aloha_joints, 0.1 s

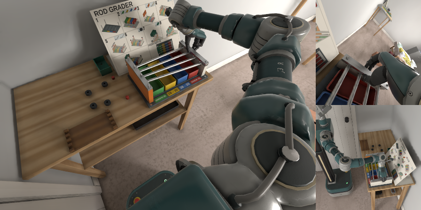R joints 86 64 -95 79 -126 95 -76, 541 -514 99, -6 -2 -100, 1 -100 2, 17, tips 15 31 124, 24 63 125, 7 63 125, -10 43 56, -22 42 51. Torso joints 634. Base. Head -32 59. Camera 110 -41 560, 44 -27 -85, -53 -85 0
[1.504, 1.125, -1.657, 1.380, -2.205, 1.650, -1.326, 0.18, 0.015, 0.031, 0.124, 0.024, 0.063, 0.125, 0.007, 0.063, 0.125, -0.010, 0.043, 0.056, -0.022, 0.042, 0.051, 0.634, 0.000, 0.000, 0.000, -0.559, 1.022]

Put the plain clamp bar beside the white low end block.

[1.498, 1.123, -1.660, 1.380, -2.202, 1.646, -1.324, 0.02, 0.016, 0.044, 0.120, 0.023, 0.057, 0.123, 0.006, 0.055, 0.122, -0.010, 0.043, 0.056, -0.021, 0.042, 0.051, 0.634, 0.000, 0.000, 0.000, -0.559, 1.022]
